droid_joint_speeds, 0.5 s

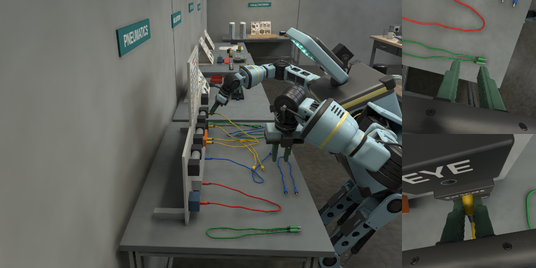R joints 136 58 -116 89 83 -54 35, 651 -397 132, 54 1 -84, 1 -100 -1, 14. L joints 143 78 -87 103 116 -108 -54, 409 416 278, 1 -25 -97, -100 -5 0, 26. Torso joints 408. Base. Camera 596 1331 761, 6 -91 -40, -100 -6 -2

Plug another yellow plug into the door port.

[0.00, -0.01, 0.00, -0.02, 0.02, -0.01, -0.02, 0.74, 0.00, 0.00, 0.00, 0.00, 0.00, 0.00, 0.00, 0.77, 0.000, 0.000, 0.000, 0.000]
